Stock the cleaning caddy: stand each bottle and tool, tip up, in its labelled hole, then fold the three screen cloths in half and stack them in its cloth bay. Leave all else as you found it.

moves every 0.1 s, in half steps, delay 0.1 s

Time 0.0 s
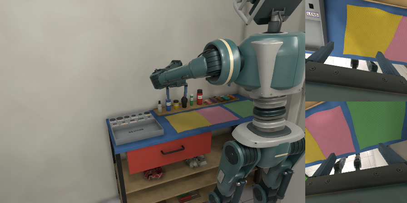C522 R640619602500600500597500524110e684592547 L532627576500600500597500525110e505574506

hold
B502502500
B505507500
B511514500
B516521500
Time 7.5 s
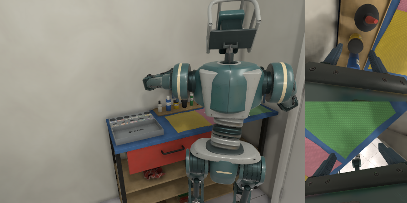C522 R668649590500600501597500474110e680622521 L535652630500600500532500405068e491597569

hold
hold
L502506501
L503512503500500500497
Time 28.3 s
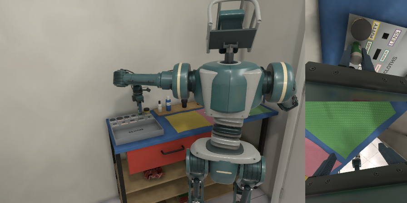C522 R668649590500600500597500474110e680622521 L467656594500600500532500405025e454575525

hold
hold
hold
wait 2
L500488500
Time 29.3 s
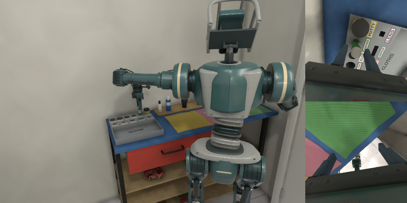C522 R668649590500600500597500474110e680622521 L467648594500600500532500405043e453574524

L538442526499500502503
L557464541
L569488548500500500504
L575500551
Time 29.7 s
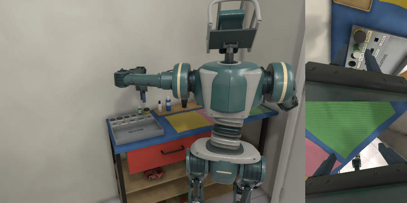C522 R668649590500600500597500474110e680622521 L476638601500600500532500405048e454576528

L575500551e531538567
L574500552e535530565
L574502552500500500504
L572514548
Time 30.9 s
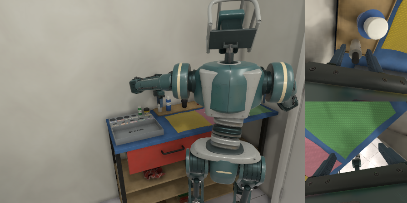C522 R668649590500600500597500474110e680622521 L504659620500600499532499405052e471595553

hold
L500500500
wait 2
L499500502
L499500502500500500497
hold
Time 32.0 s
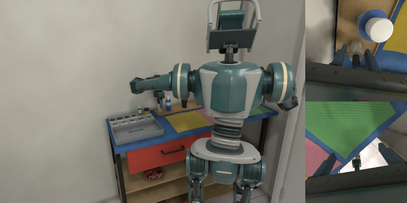C522 R668649590500600500597500474110e680622521 L504661620500600500532500405046e471596554

L500500500500500500497
L500500500
L500500500500500500497
hold
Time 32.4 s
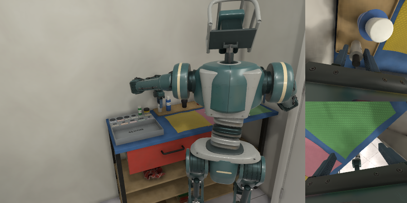C522 R668649590500600500597500474110e680622521 L504661620500600500532500405040e471596554

L500500500500500500497
hold
L500500500500500500497
hold
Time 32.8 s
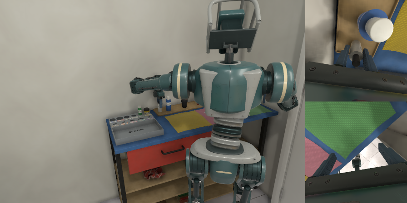C522 R668649590500600500597500474110e680622521 L504661620500600500532500405034e471596554

L500500500500500500497
hold
L500500500500500500497
hold
L500500500500500500497
L500500500500500500497
hold
L500500500500500500497
hold
L500498500
L500484500
L500468500
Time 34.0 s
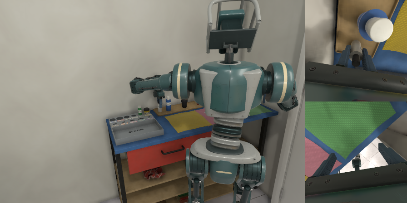C522 R668649590500600500597500474110e680622521 L504660620500600499532499405030e471596554

L500448500
L500430500
L494414498
L485408493502500501500
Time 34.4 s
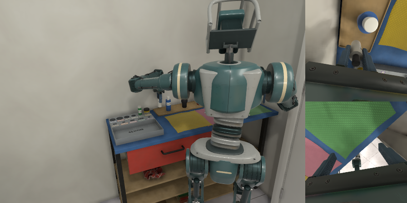C522 R668649590500600500597500474110e680622521 L504648620500600500532500405030e470593553

L465418479
L445436466
L429462455
L420482450
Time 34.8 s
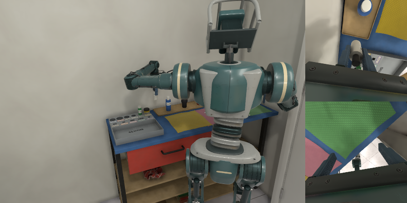C522 R668649590500600500597500474110e680622521 L495632615500600501532501405030e465587548

L416494447
L415498449
L415500449
L415500449
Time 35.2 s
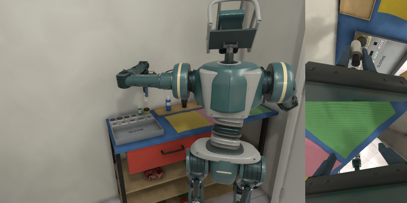C522 R668649590500600500597500474110e680622521 L477631604500600501532501405030e456579534

L416500447
L418506449e487466440
L435532460e491484457
L456558475e496494479
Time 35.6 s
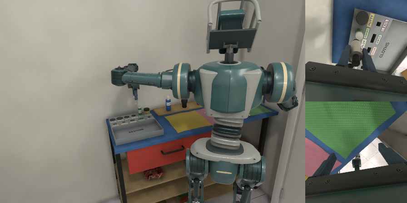C522 R668649590500600500597500474110e680622521 L460632593500600500532501405030e452571520

L479570488
L492568494499498502500
L500552500
L500534500500500500500
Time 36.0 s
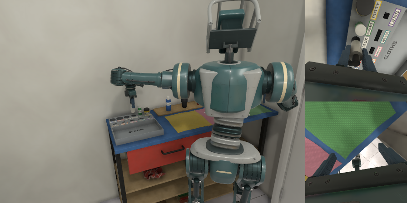C522 R668649590500600500597500474110e680622521 L456646590499600500532500405030e452570518

L500516500
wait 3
L500500500
L500502500
L502506501
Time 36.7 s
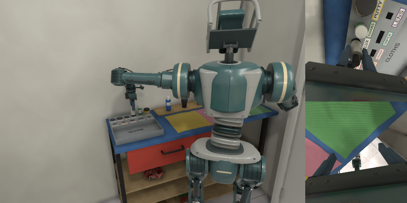C522 R668649590500600500597500474110e680622521 L456649590500600500532500405030e452571519

L500510503
L499512502
L500512500
L501510498
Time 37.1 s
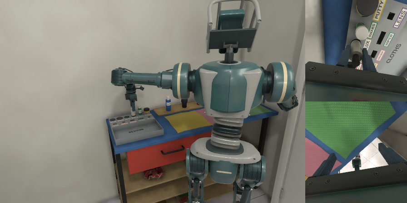C522 R668649590500600500597500474110e680622521 L456651591499600500532500405030e452572520

L500510500
L500512500
L500512500
L500510500
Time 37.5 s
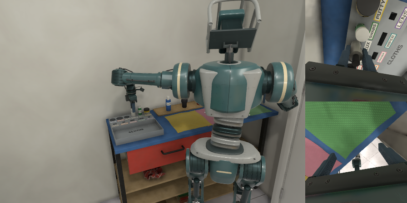C522 R668649590500600500597500474110e680622521 L456654591500600500532500405030e452572521

L500510500
L500512500
L500512500
L500512500
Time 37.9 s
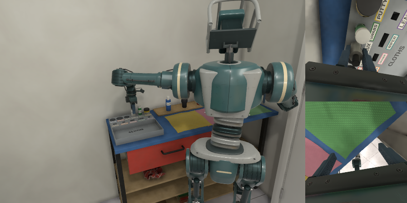C522 R668649590500600500597500474110e680622521 L456656591499600500532500405030e453573521

L500510500
L500510500
L500508500
L500506500
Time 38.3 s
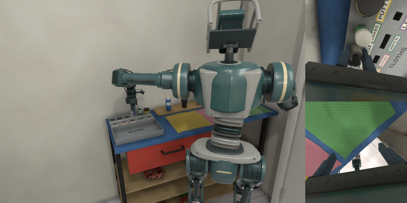C522 R668649590500600500597500474110e680622521 L456659591500600500532500405030e453573522

L500504500
hold
hold
hold
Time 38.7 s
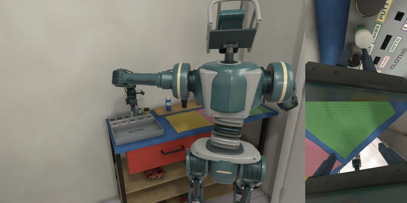C522 R668649590500600500597500474110e680622521 L456660591499600500532500405030e453574522

L500500500500500500517
hold
hold
hold
hold
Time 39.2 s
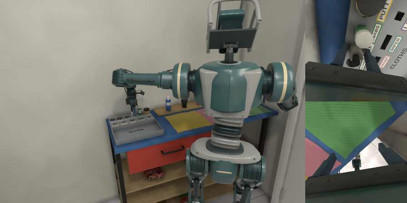C522 R668649590500600500597500474110e680622521 L456660591499600500532500405047e453574522

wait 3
L500486500
L500468500
L500446500
L502432501
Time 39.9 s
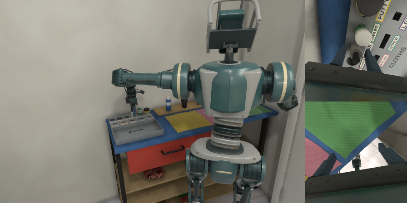C522 R668649590500600500597500474110e680622521 L456657591499600500532500405047e453573521

L512422507
L527422514
L553444527
L573472537
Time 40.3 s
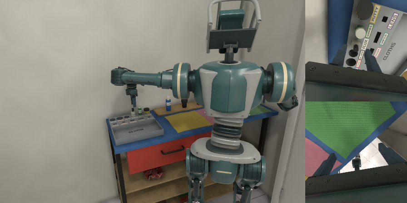C522 R668649590500600500597500474110e680622521 L459641592499600500532500405047e452571519

L587488542
L588492544
L588492544
L587492545
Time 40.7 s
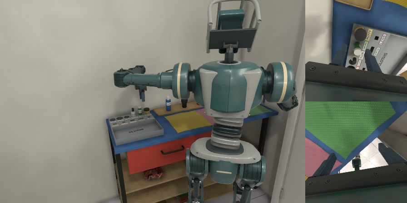C522 R668649590500600500597500474110e680622521 L475636601499600500532500405047e455577529

L587492545
L588494544
L588492544
L587494542501502498503e548520568
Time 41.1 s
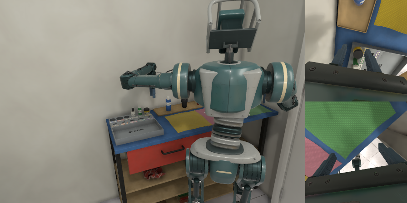C522 R668649590500600500597500474110e680622521 L494635610499600500532500405047e461584543

L587494542e552514566
L588494541500500500505
L591496538
L590498535500500500506
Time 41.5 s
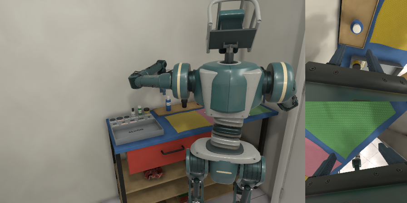C522 R668649590500600500597500474110e680622521 L513633619500600500532500405054e472588557

L590498535
L590498535501500498507
L592498533
L590502532500500500505
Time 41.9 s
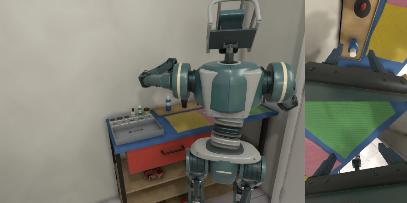C522 R668649590500600500597500474110e680622521 L532633627500600500532500405067e487591569

L586516531
L575534528
L547562518
L518584507e517528498
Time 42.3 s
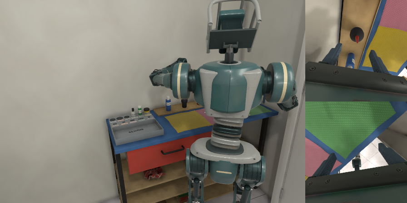C522 R668649590500600500597500474110e680622521 L550636634500600499532499405072e504592576

L503584500e502528494
L500570500
L502550501
L500534500
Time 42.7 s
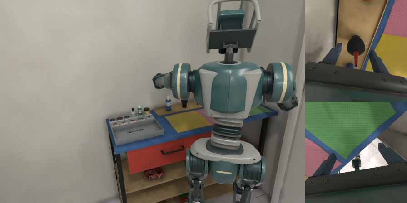C522 R668649590500600500597500474110e680623521 L553653634500600499532499405072e506598576

L500516500
hold
L500500500
hold
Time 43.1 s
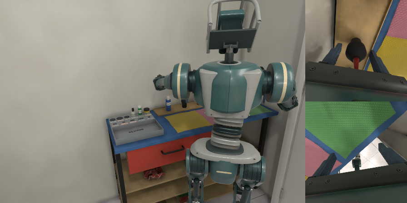C522 R668649590500600500597500474110e680622521 L553657635500600500532500405072e507600575

L498500499500500500497
hold
L500500500500500500497
hold
L500500500500500500497
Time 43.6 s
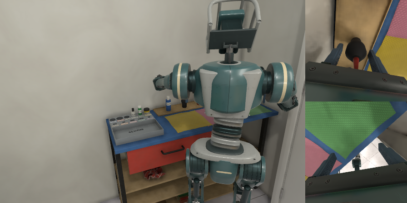C522 R668649590500600500597500474110e680622521 L553657634500600500532500405066e507600575

hold
L500500500500500500497
hold
L500500500500500500497
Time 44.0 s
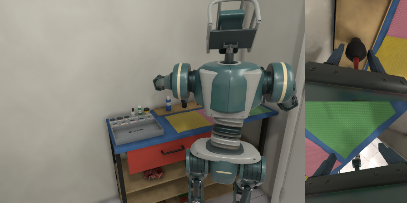C522 R668649590500600500597500474110e680622521 L553657634500600500532500405060e507600575

hold
L500498500500500500497
hold
L500500500500500500497
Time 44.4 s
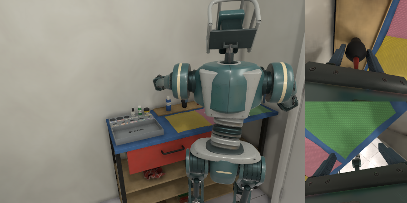C522 R668649590500600500597500474110e680622521 L553657634500600500532500405054e507600575

hold
L500500500500500500497
hold
L500500500500500500497
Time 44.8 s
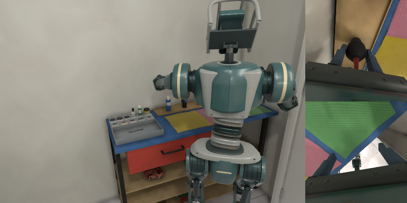C522 R668649590500600500597500474110e680622521 L553657634500600500532500405050e507600575

hold
L500500500500500500497
hold
L500500500500500500497
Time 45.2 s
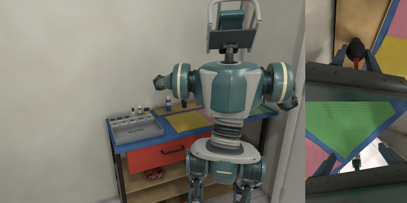C522 R668649590500600500597500474110e680622521 L553657634500600500532500405046e507600575

hold
L500500500500500500497
hold
L500500500500500500497
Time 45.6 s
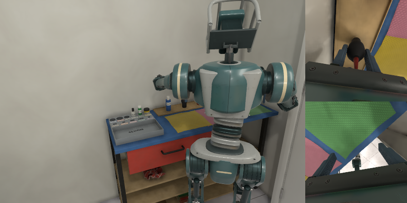C522 R668649590500600500597500474110e680622521 L553657634500600500532500405043e507600575

hold
L500500500500500500497
L500498500
L500486500500500500497
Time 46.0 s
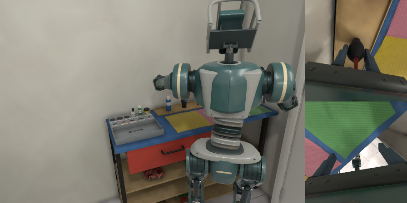C522 R668649590500600500597500474110e680622521 L553657634500600500532500405041e507600575

L502468501
L502446501500500500497
L500428500
L498412499500500500497
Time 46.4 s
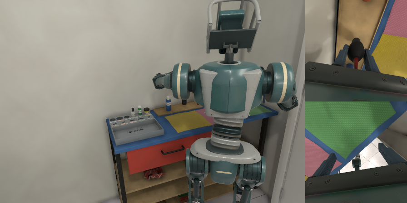C522 R668649590500600500597500474110e680622521 L553649635500600500532500405040e506598576

L493404496
L475408490500500500497
L454420480e456466490
L432446470e434476477
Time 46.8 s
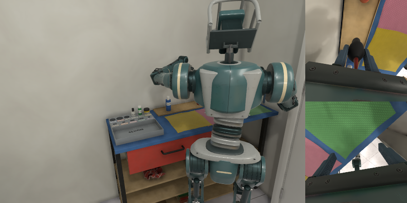C522 R668649590500600500597500474110e680622521 L549629633500600500532500405039e503590577

L417472463500500500497
L409492459
L406500460
L406502460
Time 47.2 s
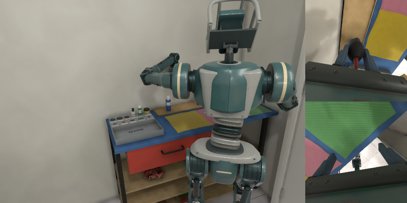C522 R668649590500600500597500474110e680622521 L532624625500600500532500405038e488587570

L406502460
L406502460
L408500458
L408500458
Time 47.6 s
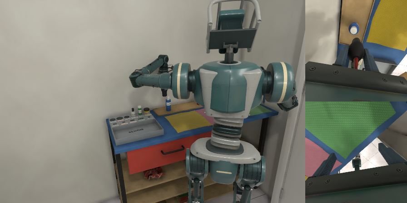C522 R668649590500600500597500474110e680622521 L512624616500600500532500405038e472586557

L406502460
L406502460
L406502460
L408500458
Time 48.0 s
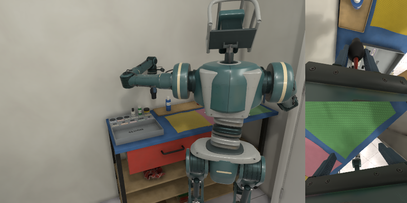C522 R668649590500600500597500474110e680622521 L492625607500600500532500405038e461582542

L406500460
L406500460
L406502460
L408502458
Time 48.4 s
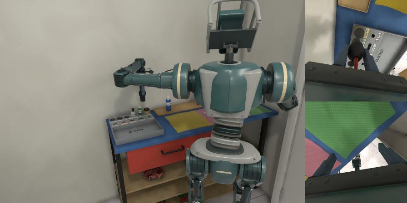C522 R668649590500600500597500474110e680622521 L472625598500600500532500405038e454575527

L408502458e489478447
L406504460
L411512464
L432542470
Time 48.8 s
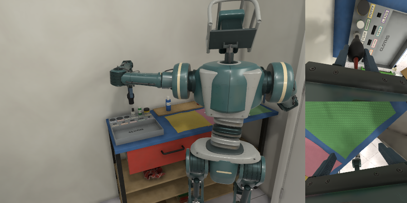C522 R668649590500600500597500474110e680622521 L452626590500600500532500405038e452570516

L457570480
L479578491
L494570498
L502552501
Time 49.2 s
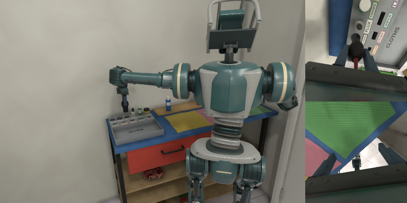C522 R668649590500600500597500474110e680622521 L444639586500600500532500405038e451568513

L501534498
L500516500
hold
L500500500
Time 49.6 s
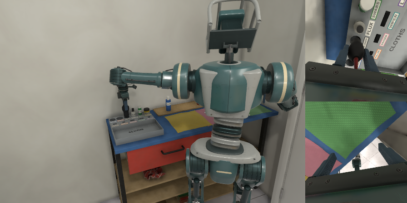C522 R668649590500600500597500474110e680622521 L444646586500600500532500405038e452569514

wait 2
L500502500
L499504502
L499508502
L500510503
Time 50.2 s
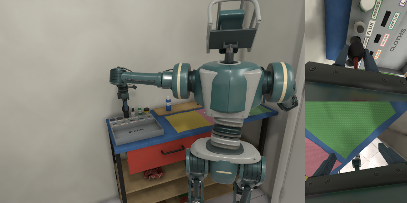C522 R668649590500600500597500474110e680622521 L444647586500600500532500405038e452569515

L502510501
L500510500
L498512499
L500512500
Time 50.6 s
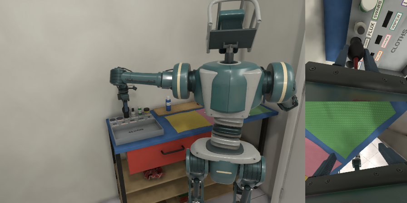C522 R668649590500600500597500474110e680622521 L444649586500600500532500405038e452570516

L500512500
L500512500
L500510500
L500510500
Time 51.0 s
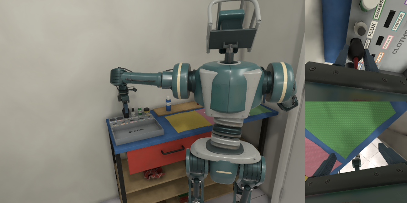C522 R668649590500600500597500474110e680622521 L444652586500600500532500405038e452570516

L500510500
L500512500
L500512500
L500512500
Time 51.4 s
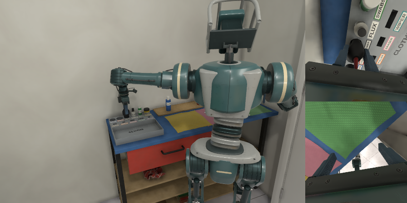C522 R668649590500600500597500474110e680622521 L444654586500600500532500405038e452571517

L500510500
L500508500
hold
hold
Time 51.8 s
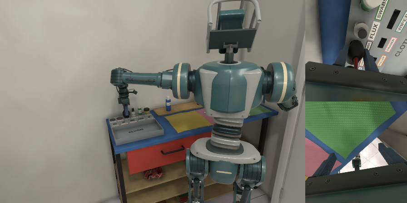C522 R668649590500600500597500474110e680622521 L444656586500600500532500405038e452571518

L500500500500500500530
hold
hold
hold
